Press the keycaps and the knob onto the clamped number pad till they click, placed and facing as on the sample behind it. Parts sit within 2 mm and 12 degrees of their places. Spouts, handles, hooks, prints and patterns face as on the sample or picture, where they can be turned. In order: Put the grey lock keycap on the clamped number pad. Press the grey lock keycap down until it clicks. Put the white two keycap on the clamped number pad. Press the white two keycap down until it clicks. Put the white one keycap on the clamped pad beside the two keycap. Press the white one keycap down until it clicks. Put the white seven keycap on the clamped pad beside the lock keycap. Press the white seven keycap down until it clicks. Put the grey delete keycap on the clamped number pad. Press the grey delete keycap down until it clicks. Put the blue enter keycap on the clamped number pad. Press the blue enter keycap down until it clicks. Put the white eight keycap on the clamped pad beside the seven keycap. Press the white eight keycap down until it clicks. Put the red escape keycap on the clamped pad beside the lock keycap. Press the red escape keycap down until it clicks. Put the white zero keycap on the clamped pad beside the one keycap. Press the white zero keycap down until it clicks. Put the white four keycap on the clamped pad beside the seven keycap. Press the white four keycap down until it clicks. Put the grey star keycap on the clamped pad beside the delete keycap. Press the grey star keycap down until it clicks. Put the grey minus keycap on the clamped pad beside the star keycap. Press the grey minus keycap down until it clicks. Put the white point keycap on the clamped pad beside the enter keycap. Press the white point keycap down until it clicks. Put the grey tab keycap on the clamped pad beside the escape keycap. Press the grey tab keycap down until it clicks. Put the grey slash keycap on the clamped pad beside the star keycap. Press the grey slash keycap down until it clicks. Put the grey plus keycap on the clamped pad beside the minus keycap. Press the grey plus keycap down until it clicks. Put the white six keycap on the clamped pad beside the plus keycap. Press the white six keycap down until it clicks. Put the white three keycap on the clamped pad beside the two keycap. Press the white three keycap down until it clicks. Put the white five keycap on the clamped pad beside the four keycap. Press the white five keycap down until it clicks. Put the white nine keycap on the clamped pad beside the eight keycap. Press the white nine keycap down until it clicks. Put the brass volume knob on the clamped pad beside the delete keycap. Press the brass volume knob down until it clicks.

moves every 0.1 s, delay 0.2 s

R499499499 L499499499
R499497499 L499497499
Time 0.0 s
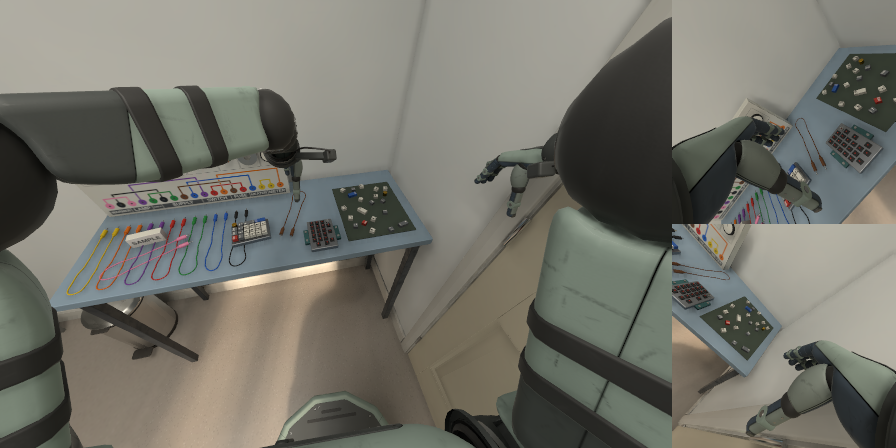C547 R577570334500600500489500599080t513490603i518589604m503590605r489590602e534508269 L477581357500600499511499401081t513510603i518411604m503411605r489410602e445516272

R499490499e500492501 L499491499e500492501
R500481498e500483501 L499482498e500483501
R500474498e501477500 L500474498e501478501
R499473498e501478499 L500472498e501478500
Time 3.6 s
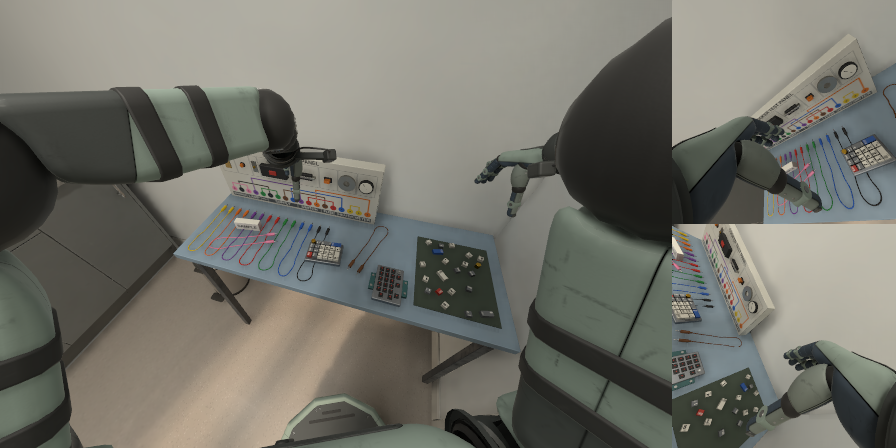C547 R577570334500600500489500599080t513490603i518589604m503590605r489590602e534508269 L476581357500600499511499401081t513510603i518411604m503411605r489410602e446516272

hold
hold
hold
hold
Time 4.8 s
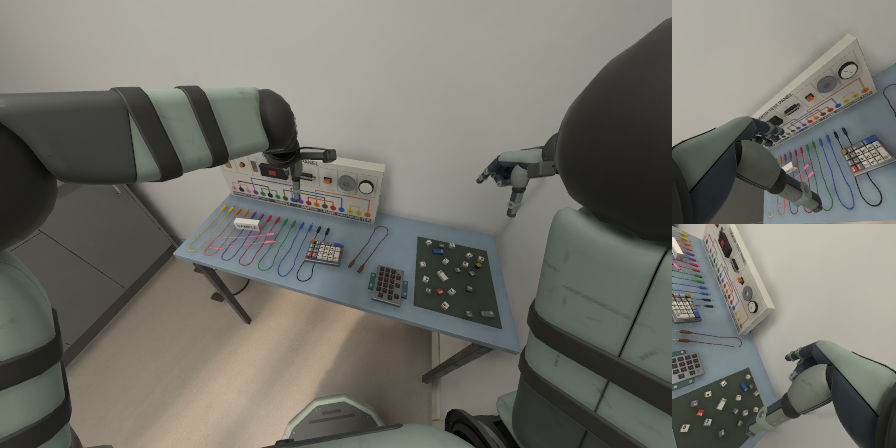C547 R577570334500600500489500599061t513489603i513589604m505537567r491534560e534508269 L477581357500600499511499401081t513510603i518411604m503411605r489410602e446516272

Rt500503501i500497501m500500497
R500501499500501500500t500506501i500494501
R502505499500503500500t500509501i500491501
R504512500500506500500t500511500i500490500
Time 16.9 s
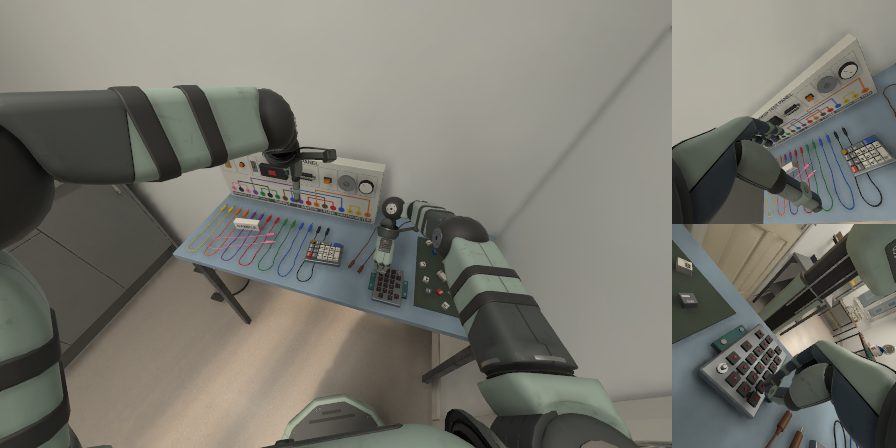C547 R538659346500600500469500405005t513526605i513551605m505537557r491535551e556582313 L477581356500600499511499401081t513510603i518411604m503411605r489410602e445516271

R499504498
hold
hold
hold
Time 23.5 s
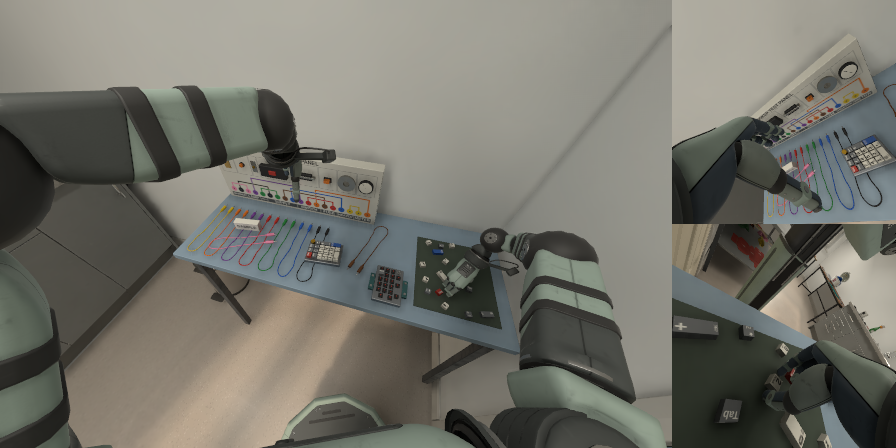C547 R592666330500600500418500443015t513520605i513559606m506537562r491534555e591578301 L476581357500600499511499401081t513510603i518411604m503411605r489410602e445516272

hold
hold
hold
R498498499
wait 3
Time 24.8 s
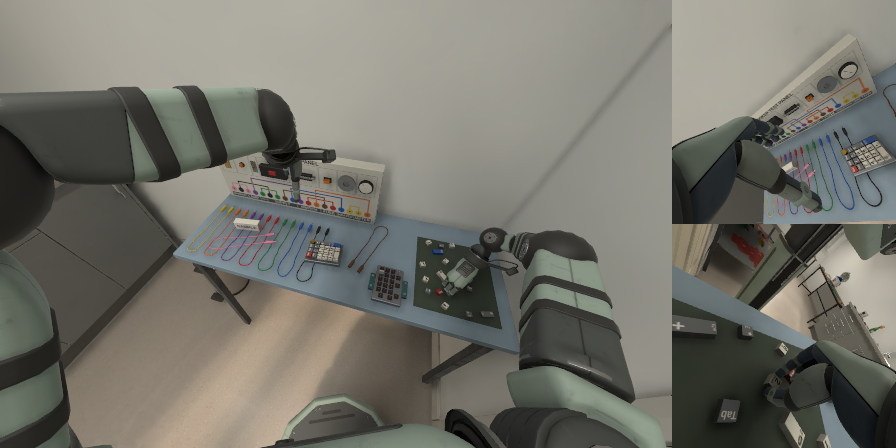C547 R592666330500600500418500443007t513525605i513552606m506537562r491534555e590578302 L476581357500600499511499401081t513510603i518411604m503411605r489410602e445516272

Rt500505498i500494497m500500498r500500498
Rt501505498m500500497
R499493498i501496499r500500497
R499482498m500500497
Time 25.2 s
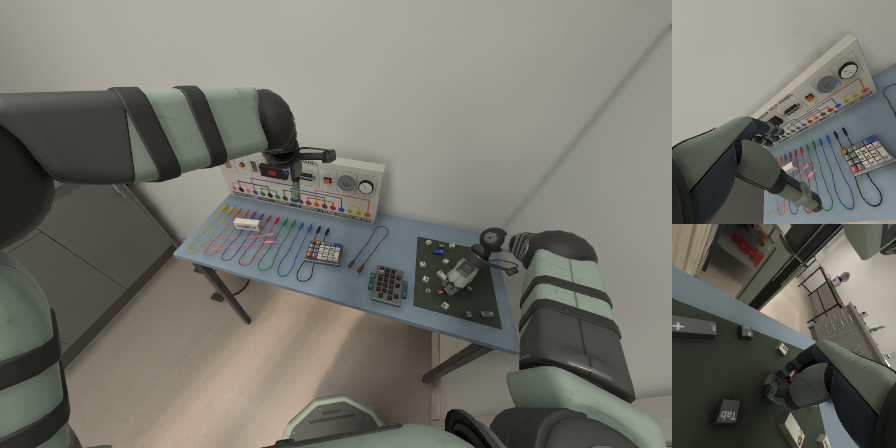C547 R592666330500600500418500443005t512526605i513551605m506537561r491534554e590578302 L476581357500600499511499401081t513510603i518411604m503411605r489410602e445516272

R497476498501501499500
R494477498500502500500
R486482498500505500500
R475486498500511500500i500495498m500500499r500501499
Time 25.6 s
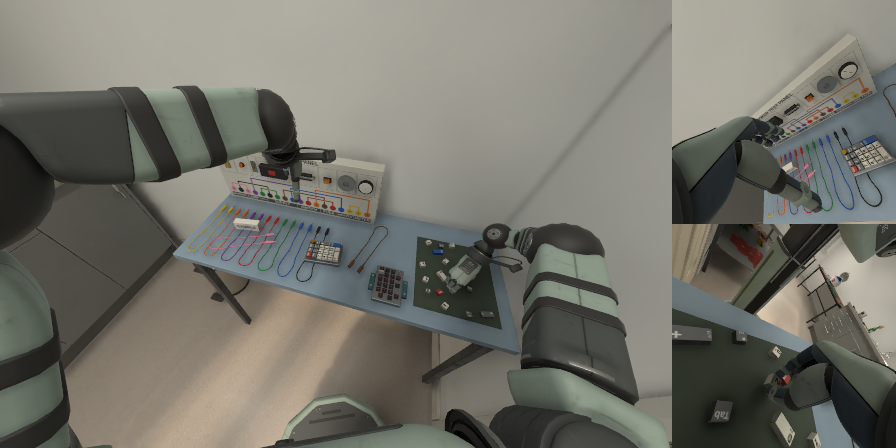C547 R591660330500600500417501444005t513526605i513551606m506537558r491534552e589570303 L476581356500600499511499401081t513510603i518411604m503411605r489410602e445516272

R461490499500517500500
R449494499499523500500
R442497499499527500500
R439499498500529500500
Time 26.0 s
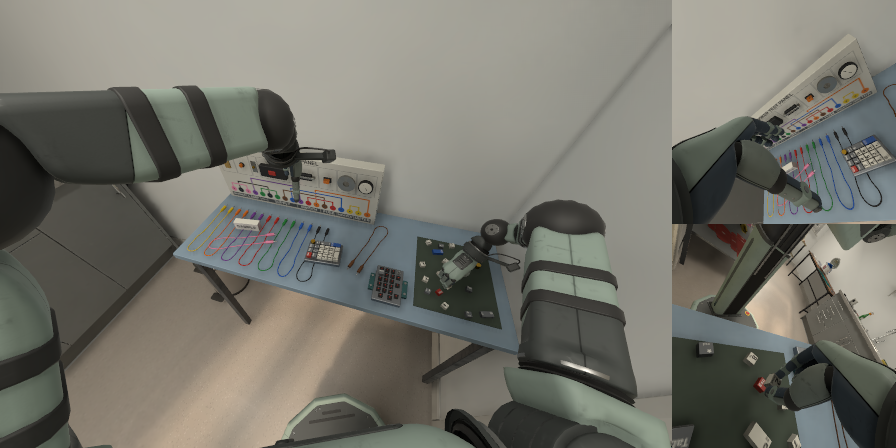C547 R580655331500600500408500460005t513526605i513551605m506537557r491535551e578559306 L476581357500600499511499401081t513510603i518411604m503411605r489410602e445516272

R439500498500530500500
R440501499500529500500
R446501499500526501500
R456502499501521501500
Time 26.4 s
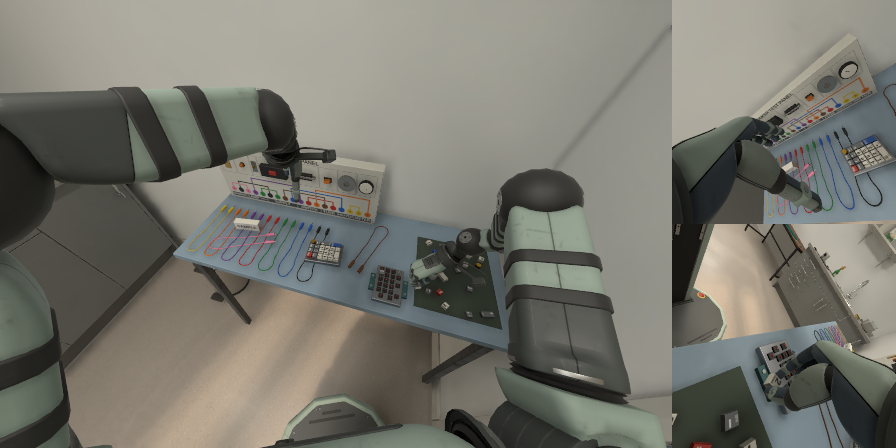C547 R555655331501600500400501501005t513526605i513551605m506537557r491535551e564549308 L476581356500600499511499401081t513510603i518411604m503411605r489410602e445516272

R469502499501515500500
R482500499500509500500
R492499499
hold
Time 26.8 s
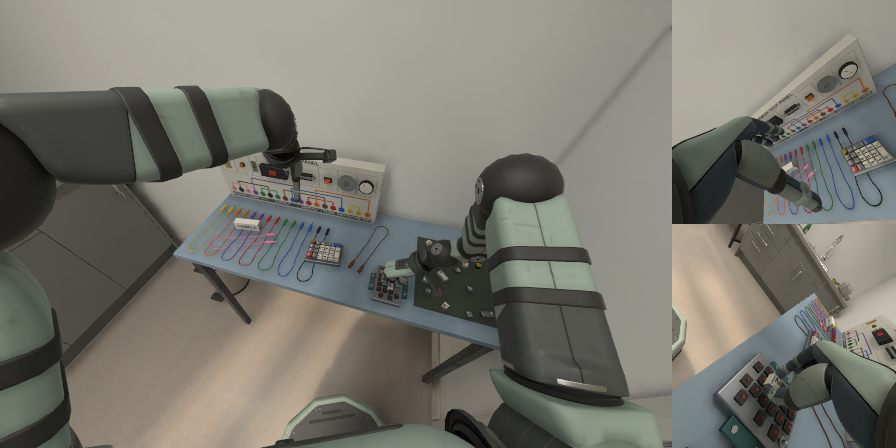C547 R539656331500600500404500529005t513526605i513551605m506537557r491535551e557546307 L477581357500600499511499401081t513510603i518411604m503411605r489410602e446516272

R499500499
hold
hold
R500499499
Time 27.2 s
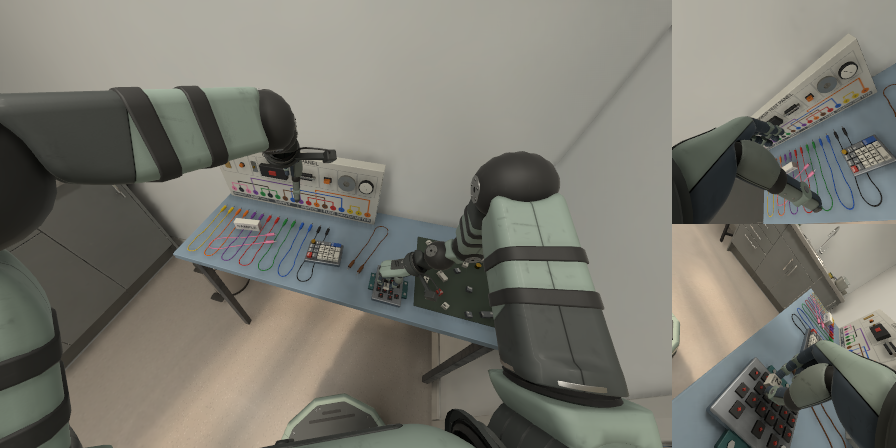C547 R538656331500600500404500529005t513526605i513551605m506537557r491535551e557546308 L477581357500600499511499401081t513510603i518411604m503411605r489410602e445516272

hold
R501499500
hold
hold
hold
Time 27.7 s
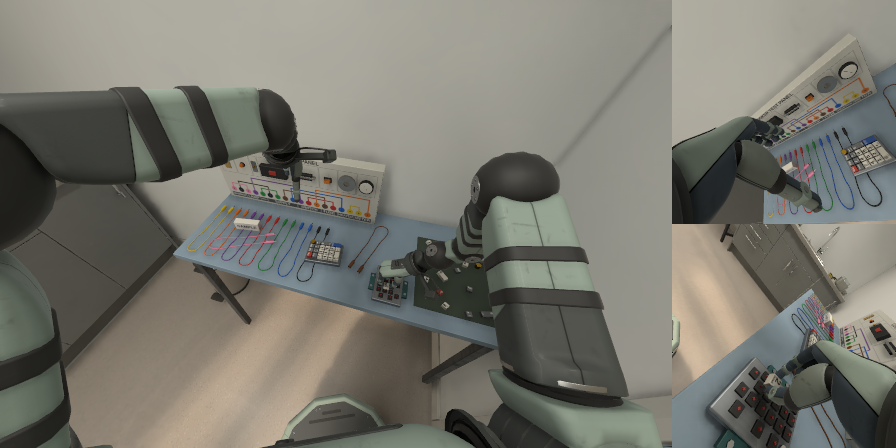C547 R538656332500600500404500529005t513526605i513551605m506537557r491535551e557546308 L477581357500600499511499401081t513510603i518411604m503411605r489410602e445516272

R499505499500501500500
R499510499500502500500
R500513499
R500511499
R499507499
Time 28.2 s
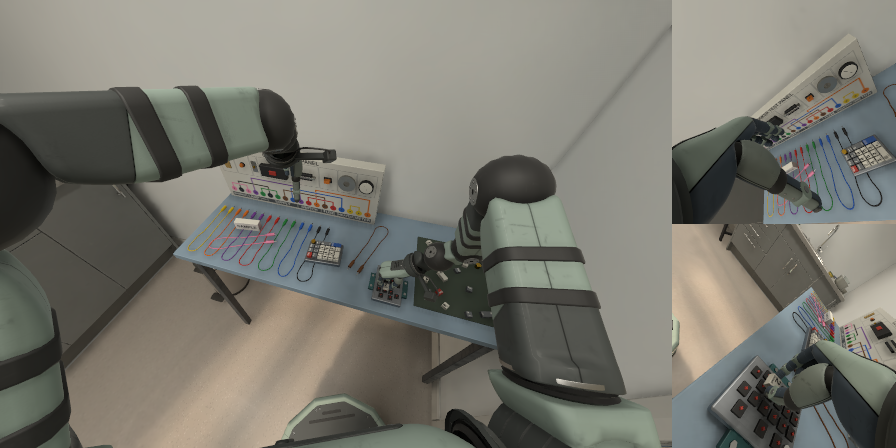C547 R538659331500600500405500531005t513526605i513551605m506537557r491535551e557549309 L477581357500600499511499401081t513510603i518411604m503411605r489410602e445516272

R499503499
hold
hold
hold
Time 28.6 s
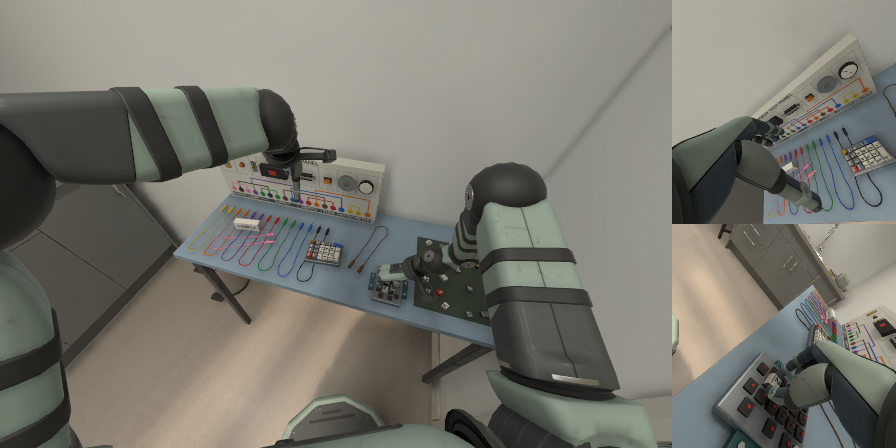C547 R538662331500600500405500531005t513526605i513551605m506537557r491535551e558551309 L477581356500600499511499401081t513510603i518411604m503411605r489410602e446516272

R499500499t500502499i500498499
Rt500499500i500499500
R499500498i500501500
hold
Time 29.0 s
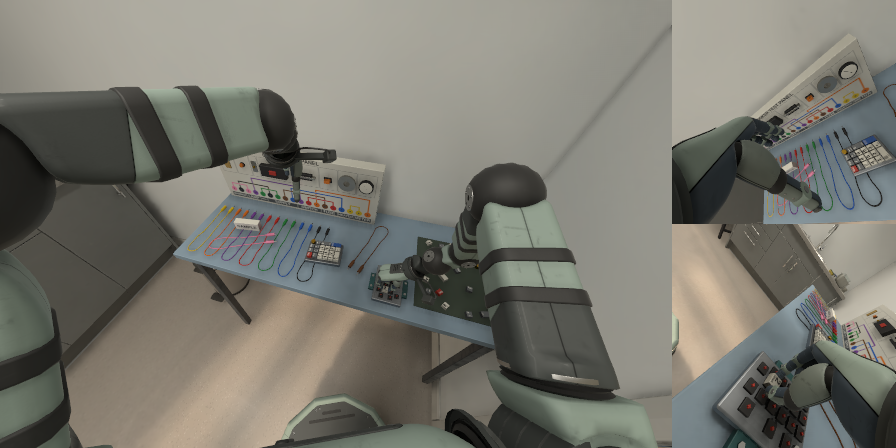C547 R538662332500600500405500531006t513526604i513552605m506537557r491535551e558551309 L477581357500600499511499401081t513510603i518411604m503411605r489410602e445516272

Rt500499500i500501500
Rt500498500i500502500
R500497499t500494500i499506500
R500494499t500493500i500505500m500500502r500499502
R501491499500500499500t500493500m500499503r500499503
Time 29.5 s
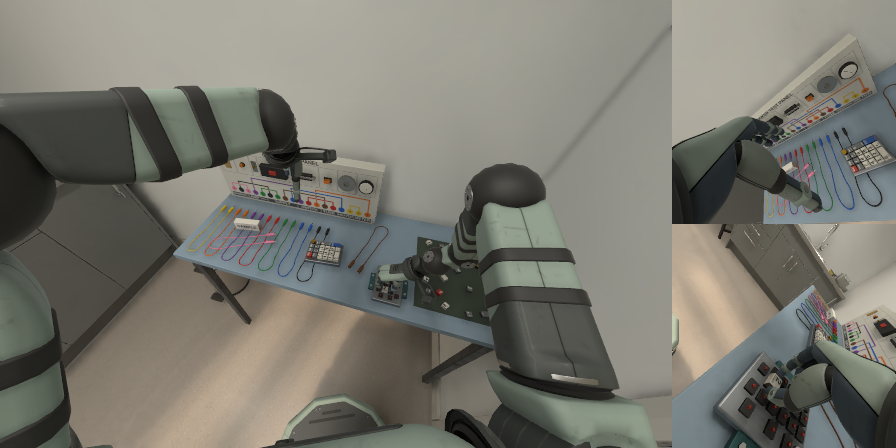C547 R538662331500600500405500531009t513524604i513555605m506537557r491535551e558551309 L477581357500600499511499401081t513510603i518411604m503411605r489410602e445516272

R502491498500500497500t500499500i500501500m500500504r500499503
R505492498499500494500m500500503r500500502
R508494497498500492500t500502500r500500502
R508496497497501492500
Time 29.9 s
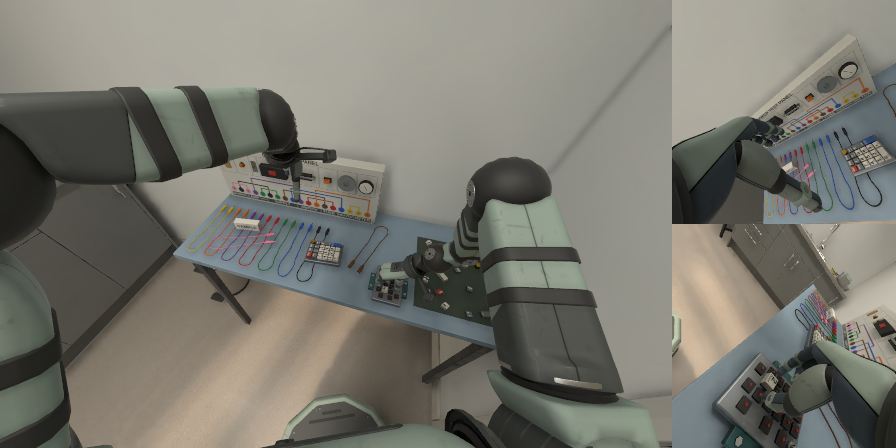C547 R540659331504600499405504531015t513519604i513558605m506536561r491534554e555547308 L477581357500600499511499401081t513510603i518411604m503411605r489410602e445516272

R506498498498501493500
R503499498499500496500
hold
R500499499
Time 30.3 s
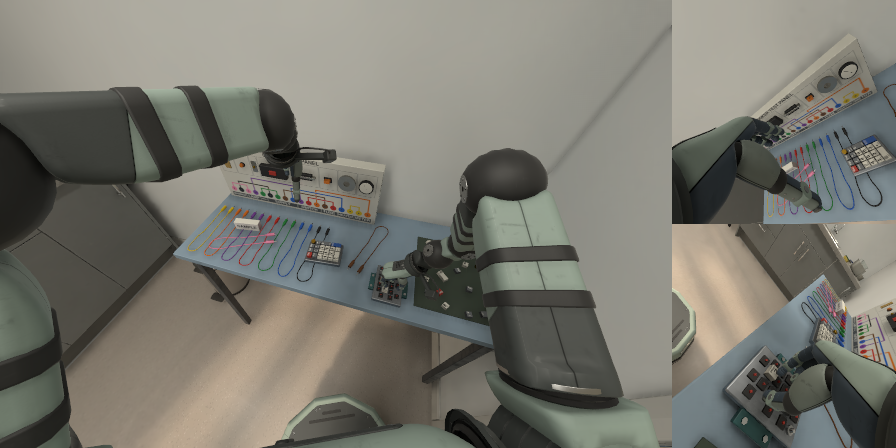C547 R543658330513599496406514531014t513520604i513558605m506536562r491534556e552544307 L477581357500600499511499401081t513510603i518411604m503411605r489410602e446516272

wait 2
R499502499
R499504499
R500506499
R500507499
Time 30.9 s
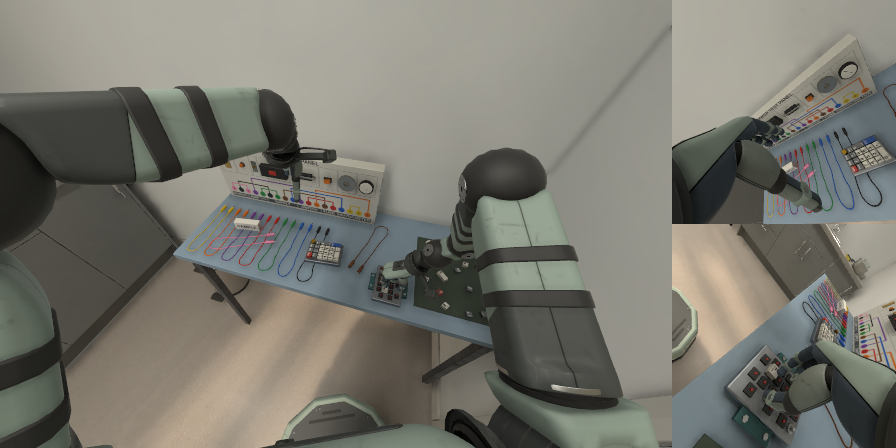C547 R543659331513599496406514531014t513520604i513558605m506536562r491534556e552545308 L477581357500600499511499401081t513510603i518411604m503411605r489410602e446516272

R500510498
R501512498
R502511498i500505501
hold
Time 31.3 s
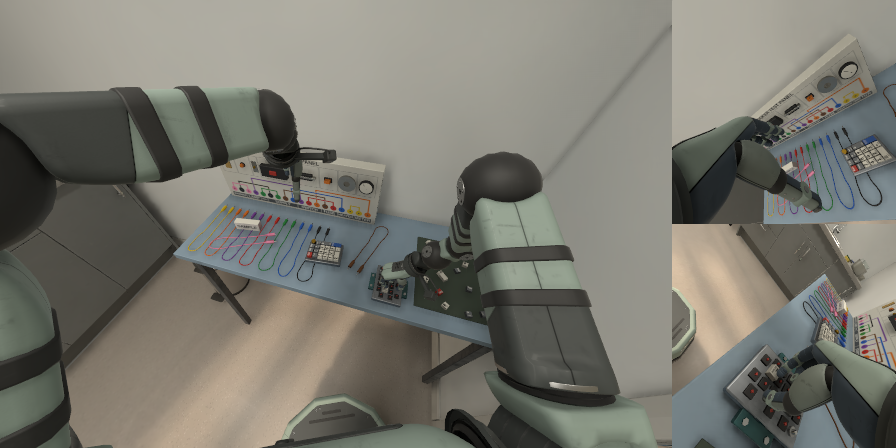C547 R542660332512599497406513531012t513520604i513554604m506536562r491534556e552547309 L477581357500600499511499401081t513510603i518411604m503411605r489410602e446516273

Ri499509502
Ri499510503
R504508496i499511503
R504502496i499512503
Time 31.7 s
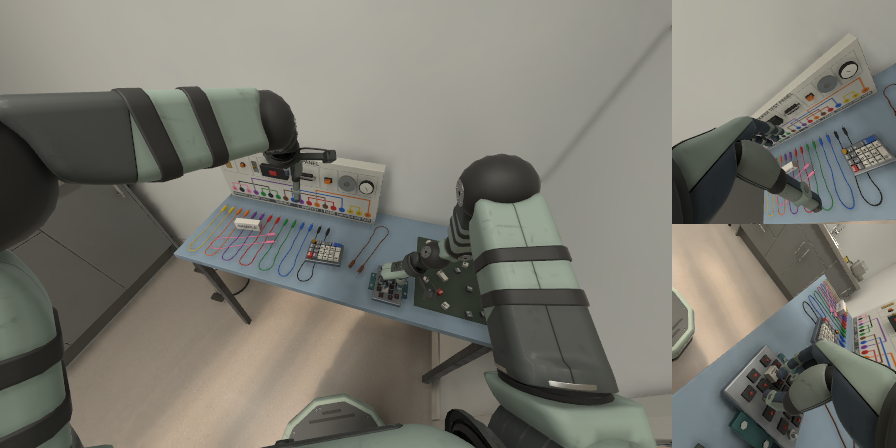C547 R542660332512599497406512531012t513520604i513553603m506536562r491534556e553547309 L477582357500600499511499401081t513510603i518411604m503411605r489410602e446516273

R504495497i499513503
R502492498i499511503
R501491499500501499500i499508501
R504492501500506500500i500496499
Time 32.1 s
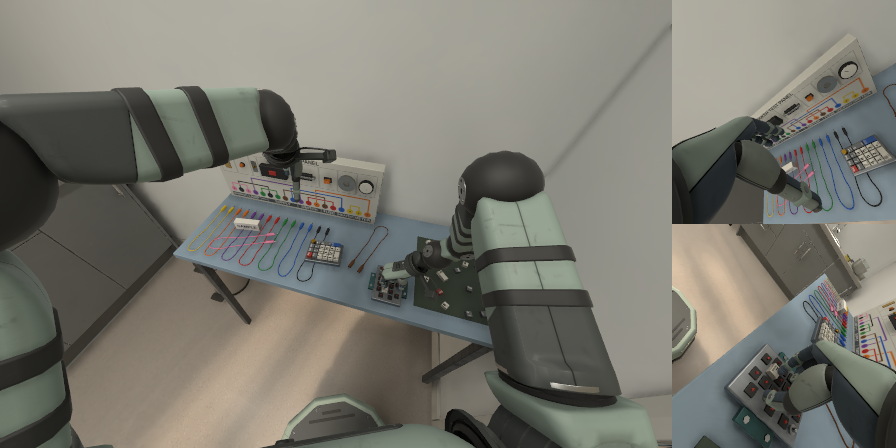C547 R543658331513599496406513531018t513520604i512566607m506536562r491534556e552545307 L476581357500600499511499401081t513510603i518411604m503411605r489410602e445516272

R510493506500512501500i501492498
R520495514501522502500
R530496522502532503500
R539497529503541504500
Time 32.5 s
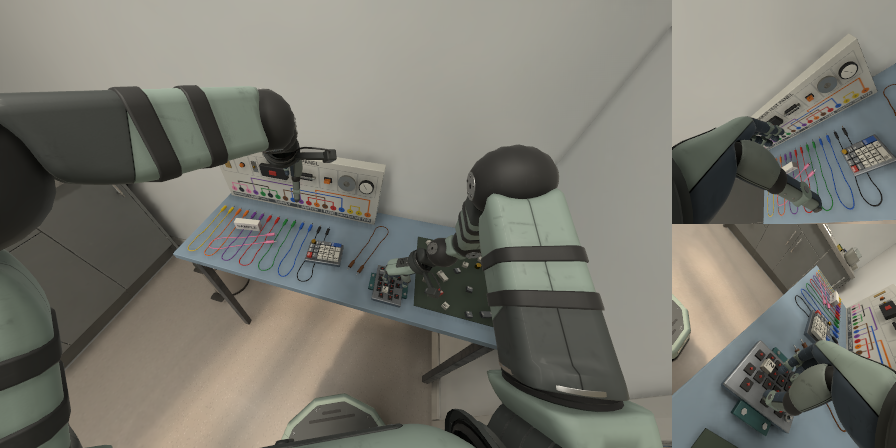C547 R549656335510599494415512552015t513520604i513559605m506536562r491534556e556543306 L477581357500600499511499401081t513510603i518411604m503411605r489410602e446516272

R543498532504546504500
R543500531504548503500
R541502530505547502500
R534503526505539501500
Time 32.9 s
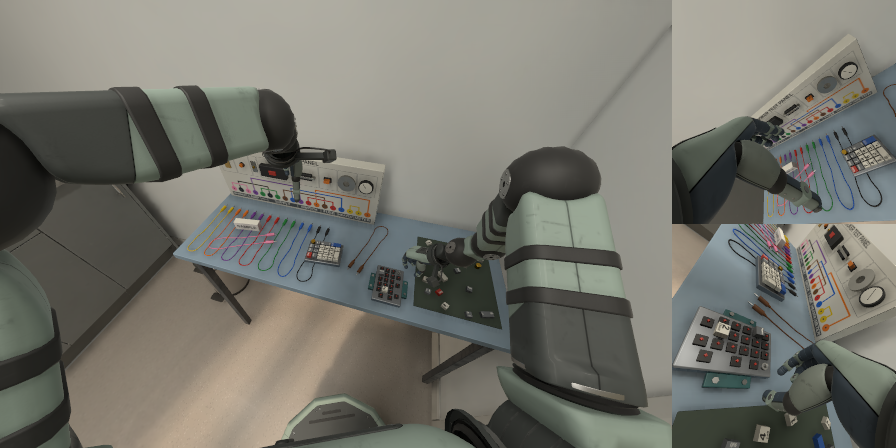C547 R566656348501600495464505593015t513520604i513559605m506536562r491534556e565543305 L476581357500600499511499401081t513510603i518411604m503411605r489410602e445516272

R527504520504531500500
R517503512502520500500
R508501505501510500500
R502500501
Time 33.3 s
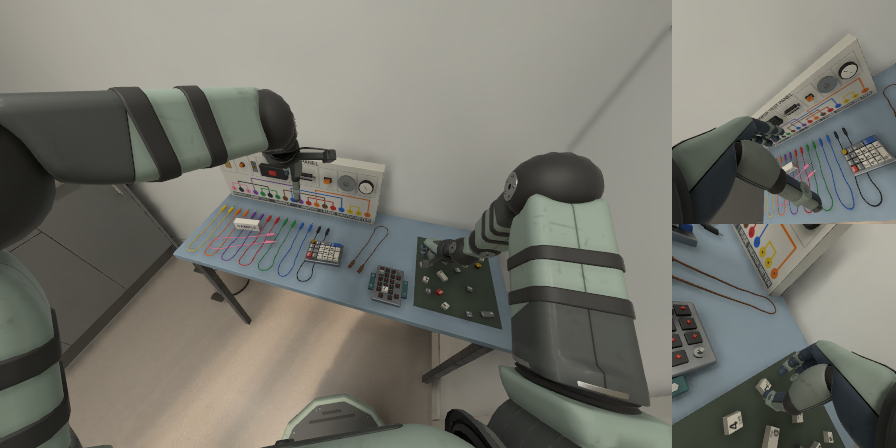C547 R576657355500600500501500600015t513520604i513559605m506536562r491534556e567545305 L476581357500600499511499401081t513510603i518411604m503411605r489410602e445516272

hold
hold
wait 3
R498499498
hold
